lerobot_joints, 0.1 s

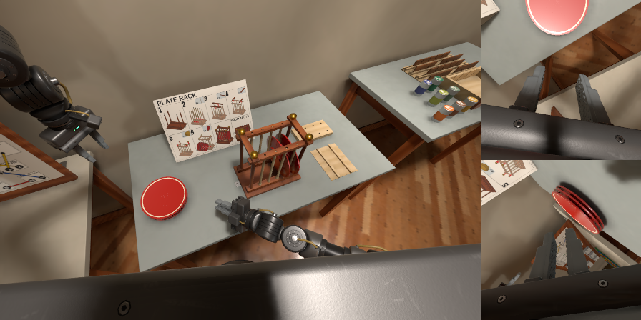R joints 6 21 -62 99 3 -12 -41, 389 53 889, 54 78 -31, -59 9 -80, 14. L joints 118 50 -127 111 -69 11 -149, 481 380 1132, 0 0 -100, -89 45 -1, 40. Torso joints 896. Base. Head -4 56. Camera 121 -6 1579, 56 -4 -83, -8 -100 0
{"right_j1.pos": 6.0, "right_j2.pos": 21.2, "right_j3.pos": -62.5, "right_j4.pos": 98.9, "right_j5.pos": 2.8, "right_j6.pos": -12.4, "right_j7.pos": -41.1, "right_grip.pos": 12, "left_j1.pos": 118.2, "left_j2.pos": 49.6, "left_j3.pos": -127.2, "left_j4.pos": 111.2, "left_j5.pos": -69.5, "left_j6.pos": 11.3, "left_j7.pos": -149.1, "left_grip.pos": 37, "t1.pos": 895.6, "forward.pos": 0.0, "left.pos": 0.0, "turn_left.pos": 0.0, "pan.pos": -4.3, "tilt.pos": 56.1}

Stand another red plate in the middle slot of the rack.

{"right_j1.pos": 13.7, "right_j2.pos": 16.0, "right_j3.pos": -68.3, "right_j4.pos": 94.5, "right_j5.pos": -0.7, "right_j6.pos": -21.2, "right_j7.pos": -49.9, "right_grip.pos": 12, "left_j1.pos": 118.1, "left_j2.pos": 49.6, "left_j3.pos": -127.2, "left_j4.pos": 111.1, "left_j5.pos": -69.4, "left_j6.pos": 11.2, "left_j7.pos": -149.2, "left_grip.pos": 37, "t1.pos": 896.5, "forward.pos": 0.0, "left.pos": 0.0, "turn_left.pos": 0.0, "pan.pos": -4.2, "tilt.pos": 56.1}
